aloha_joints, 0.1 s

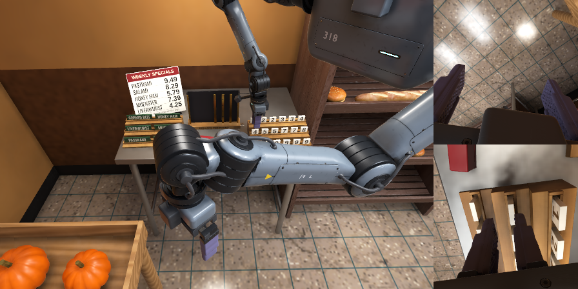R joints -45 76 -59 114 17 -31 -72, -57 -388 106, 0 2 -100, -57 -82 -2, 22. L joints 38 -16 -20 75 0 -115 25, 568 -3 391, 0 0 -100, 0 -100 0, 94. Torso joints 670. Base. Camera 696 232 857, -47 -57 -68, -76 65 -2
[0.657, -0.280, -0.345, 1.304, 0.003, -2.009, 0.437, 1.00, -0.781, 1.335, -1.030, 1.984, 0.295, -0.544, -1.256, 0.24, 0.670, 0.000, 0.000, 0.000]

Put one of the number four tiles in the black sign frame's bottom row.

[0.658, -0.280, -0.346, 1.303, 0.004, -2.008, 0.438, 1.00, -0.773, 1.288, -1.023, 1.924, 0.281, -0.541, -1.207, 0.24, 0.670, 0.000, 0.000, 0.000]
